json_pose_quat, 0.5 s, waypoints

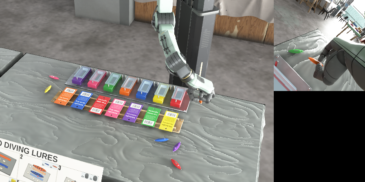R 87 454 52, -4 3 -100, -89 46 5, 3, tips 22 39 128, 24 68 131, 8 54 78, -14 51 69. Base. Camera 875 1496 1113, -32 -72 -62, -92 39 2
{"arm": {"position": [0.087, 0.454, 0.052], "rotation": [0.011, 0.520, -0.854, -0.025], "gripper": 0.003, "thumb": [0.022, 0.039, 0.128], "index": [0.024, 0.068, 0.131], "middle": [0.008, 0.054, 0.078], "ring": [-0.014, 0.051, 0.069]}, "base": [0.000, 0.000, 0.000]}

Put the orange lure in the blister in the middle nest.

{"arm": {"position": [0.143, 0.393, 0.077], "rotation": [-0.027, 0.491, -0.870, -0.043], "gripper": 0.001, "thumb": [0.022, 0.043, 0.127], "index": [0.025, 0.063, 0.129], "middle": [0.008, 0.054, 0.077], "ring": [-0.014, 0.051, 0.068]}}
